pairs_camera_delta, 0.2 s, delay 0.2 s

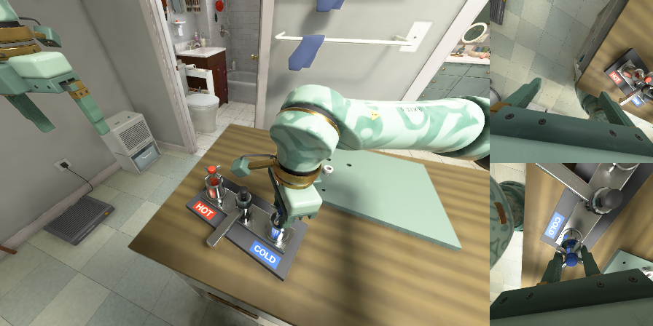R 79 106 343, 1 73 68, -16 -67 72, 34. L -339 -72 322, 0 73 68, 100 6 -6, 110. Base. Camera 441, 0 -73 -69

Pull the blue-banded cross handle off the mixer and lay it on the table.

R: position x=+0 y=-25 z=-22 grip=-10 | L: position x=+0 y=+0 z=+0 | base forward=+0 left=+0 turn_left=+0.0
